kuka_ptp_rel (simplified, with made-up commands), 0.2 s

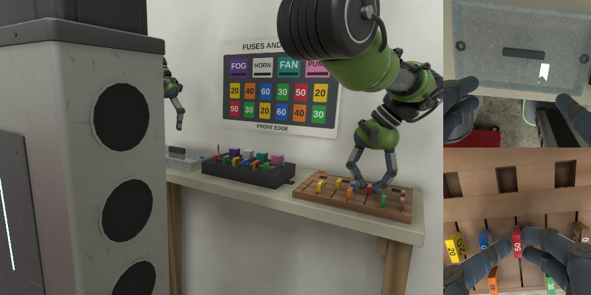R joints 22 2 80 37 -97 68, 437 -294 893, 0 0 -100, -1 -100 0, 10, tips 0 -14 145, 12 13 146, -12 13 146. L joints 27 -4 103 38 -112 72, 405 312 986, 4 1 -100, -1 -100 -1, 80, tips 0 49 145, 12 -48 147, -12 -48 147. Torso joints 834. Base. Camera -296 -344 1118, 83 52 -22, 54 -84 1

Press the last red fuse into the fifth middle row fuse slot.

R: PTP_REL {A1 -0.08, A2 -0.08, A3 0.29, A4 0.04, A5 -0.12, A6 0.19}
R: GRIP(0.0)
R: SET_thumb({thumb_x 0.0, thumb_y 2.2, thumb_z 0.0})
R: SET_index({index_x 0.0, index_y -3.4, index_z 0.1})
R: SET_middle({middle_x 0.0, middle_y -3.4, middle_z 0.1})
L: GRIP(80.6)
